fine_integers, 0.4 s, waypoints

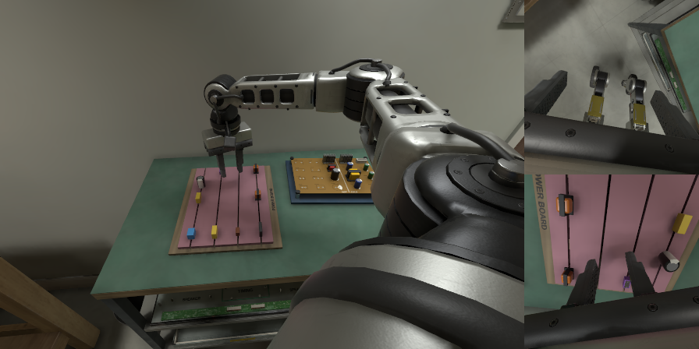R 468 -383 892, -1 0 -100, 42 91 0, 36. L 388 113 1022, 0 0 -100, 0 -100 0, 110. Base. Head -50 40. Camera 95 -65 1275, 49 -59 -64, -77 -64 0
46830,-38301,89194,-6706,-30616,51,3626,38780,11311,102224,-31412,-31,-19,11000,0,0,0,-8745,6914

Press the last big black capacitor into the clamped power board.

53278,-32329,88403,-12315,-28894,-51,3626,38786,11317,102209,-31418,-31,-6,11000,-24,2,0,-8738,6914
